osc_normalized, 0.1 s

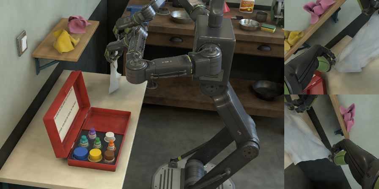R 500 -232 1078, 28 -34 -90, 94 30 18, 0, tips 16 46 122, 23 55 124, 4 51 123, -10 43 56, -22 41 51. L 503 -25 1036, 17 -3 -98, -97 15 -18, 0, tips 19 -45 121, 26 -58 125, 5 -51 122, -10 -43 56, -22 -42 51. Base. Camera 212 1746 1965, 6 -84 -53, -99 -10 5

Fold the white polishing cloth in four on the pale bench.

[0.055, -0.002, -0.050, 0.000, 0.000, 0.000, 1.00, 0.000, 0.000, 0.000, 0.000, 0.000, 0.000, 0.000, 0.000, 0.000, 0.000, 0.000, 0.000, 0.000, 0.000, 0.000, 0.056, -0.001, -0.051, 0.000, 0.000, 0.000, 1.00, 0.000, 0.000, 0.000, 0.000, 0.000, 0.000, 0.000, 0.000, 0.000, 0.000, 0.000, 0.000, 0.000, 0.000, 0.000, 0.000, 0.000, 0.000]
